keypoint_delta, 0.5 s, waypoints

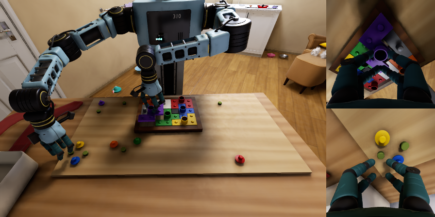R -391 463 294, -6 99 -12, 88 0 -47, 22, tips 19 -19 131, 19 20 131, -19 19 131, -19 -18 131. L -58 427 490, 4 100 2, -71 1 71, 24, tips 19 20 131, 19 -20 131, -19 -6 127, -19 7 127. Base. Camera 522, -3 67 74, 100 4 0

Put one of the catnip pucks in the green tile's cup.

R501517501493499502507499494t500496500i500504500m500504500r500495500 L501526500510501490490501511t500490497i500518494m500502499r500498499 B500500500
